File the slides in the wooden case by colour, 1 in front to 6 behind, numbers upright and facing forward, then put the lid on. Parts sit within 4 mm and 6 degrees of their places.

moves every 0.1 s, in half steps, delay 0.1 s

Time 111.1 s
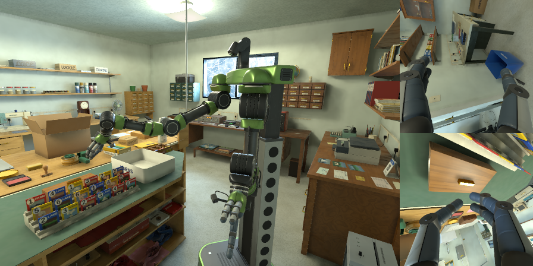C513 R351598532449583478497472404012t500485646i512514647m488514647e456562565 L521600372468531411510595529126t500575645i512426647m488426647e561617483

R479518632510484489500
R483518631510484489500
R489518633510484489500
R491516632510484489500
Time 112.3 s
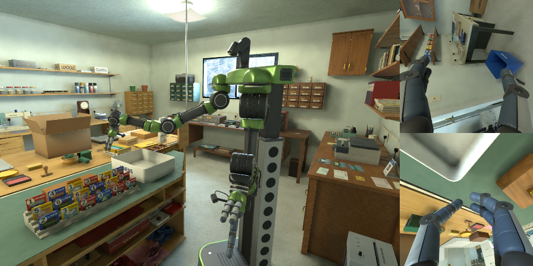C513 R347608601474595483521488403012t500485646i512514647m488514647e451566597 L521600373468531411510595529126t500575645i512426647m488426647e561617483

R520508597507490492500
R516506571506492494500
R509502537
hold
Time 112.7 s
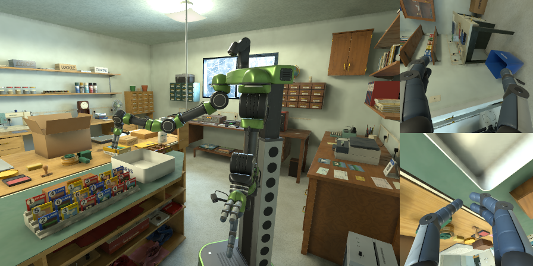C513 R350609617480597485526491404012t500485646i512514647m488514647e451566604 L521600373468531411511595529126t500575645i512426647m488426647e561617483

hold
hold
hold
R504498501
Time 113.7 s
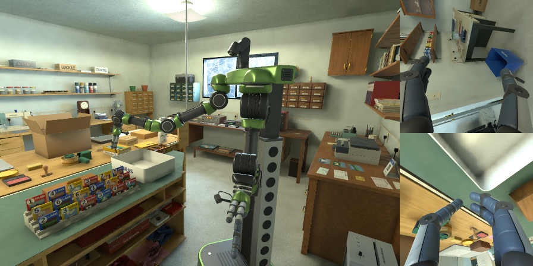C513 R347610608481597485531491405012t500485646i512514647m488514647e448566597 L529600371472531409509595529126t500575645i512426647m488426647e564617483

B503496557
B504495566
B504495573
B504495578
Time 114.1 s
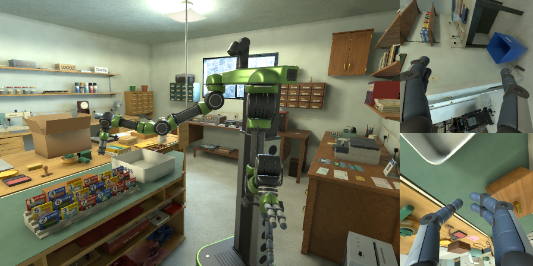C513 R339610570484597482547491412012t500485646i512514647m488514647e439566575 L559600368488531406504595531126t500575645i512426647m488426647e575617485

B504495580
B505495580
B505495577
B504496573
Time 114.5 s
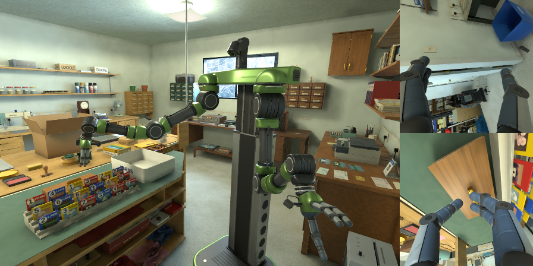C513 R338609518489597479566491425012t500485646i512514647m488514647e435566546 L599600372510531405497595531126t500575645i512426647m488426647e587617489

B503496567
B503496559
B503497549
B502498538
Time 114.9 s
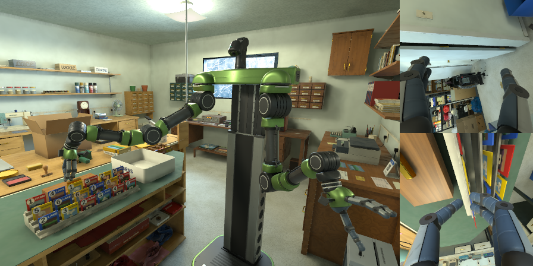C513 R346609477493597477579492439012t500485646i512514647m488514647e436566524 L630600382527531409491595530126t500575645i512426647m488426647e596617495

B501498526
B501499513
hold
hold
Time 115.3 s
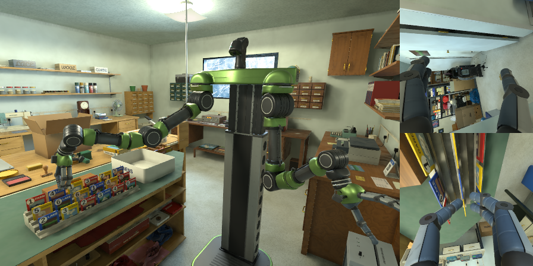C513 R351609463494597477583492444012t500485646i512514647m488514647e437566517 L640600387533531411489595529126t500575645i512426647m488426647e598617497

hold
hold
R500510506
R497524509
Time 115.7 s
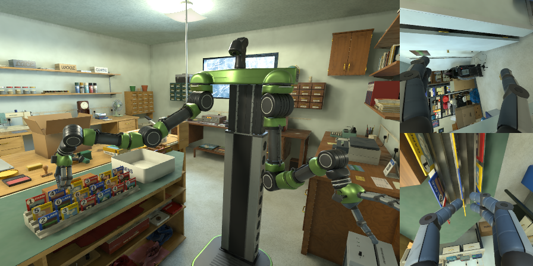C513 R351610463494597477583491444012t500485646i512514647m488514647e437566518 L640600387533531411489595529126t500575645i512426647m488426647e598617496

R494540513500502500500
R494546513
R495548509
R498546506t500504500i500496500m500495500
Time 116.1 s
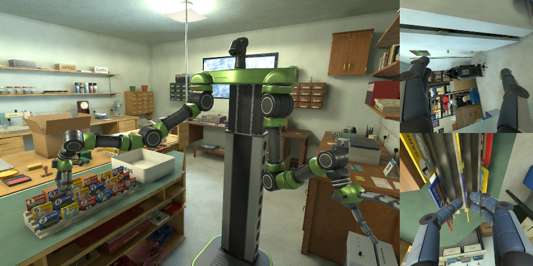C513 R349618465494597477582491443012t500485646i512514647m488514647e437567519 L640600387533531411489595529126t500575645i512426647m488426647e598617496

R501536503t500505500i500495500
R503524503t500505500i500495500m500494500
R503512503t500505500i500495500m500494500
Rt500505500i500495500m500494500
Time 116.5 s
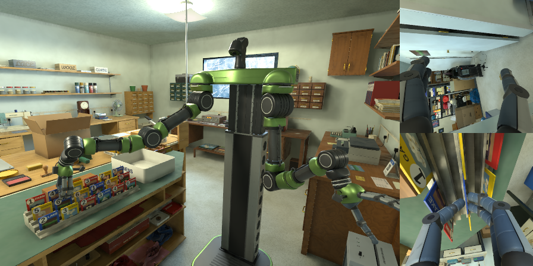C513 R349623465494597477582491443002t500490646i512509647m488509647e437568519 L640600387533531411489595529126t500575645i512426647m488426647e598617496

Rt500501500i500495500m500499500
R501498503t500504498i500498499m500496498
R502484501t500507496i500496497m500494496
R502464501t500510495i500494496m500492496
R502428501
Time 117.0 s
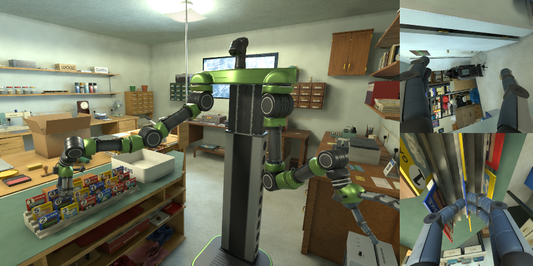C513 R349622465494597477582491443000t500491645i512508647m488508647e437568519 L640600387533531411489595529126t500575645i512426647m488426647e598617496

R503400505i500493497m500491496
R504382514
R506382532
R510410565498500499500
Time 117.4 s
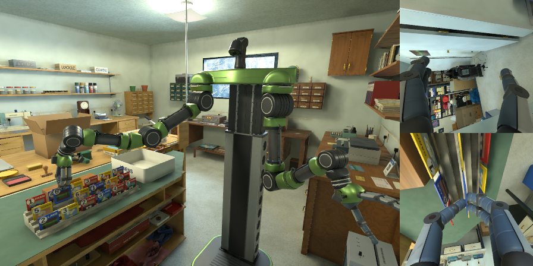C513 R349606466494597477582492443000t500492645i512508646m488507646e436566519 L640600387533531411489595529126t500575645i512426647m488426647e598617496

R513444597497500501500
R516476622497500501500
R517490630497500501500
R518496633497500501500
